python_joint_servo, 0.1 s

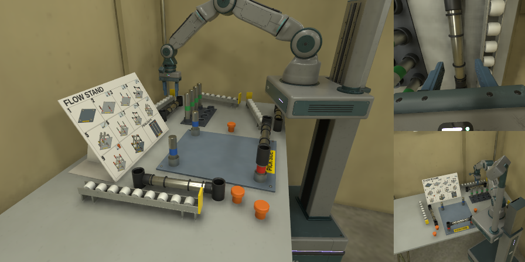R joints 24 61 7 73 -9 47 -89, 655 -215 859, 1 -1 -100, 97 -26 1, 54. Torso joints 590. Base. Camera 487 1030 1227, 2 -90 -43, -100 -2 0
arm.servo_j([0.416, 1.059, 0.123, 1.270, -0.153, 0.812, -1.558])
arm.gripper.move(0.054)
torso.move(0.590)
base.move(0.000, 0.000, 0.000)

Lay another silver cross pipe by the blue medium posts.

arm.servo_j([0.410, 1.086, 0.119, 1.258, -0.157, 0.805, -1.552])
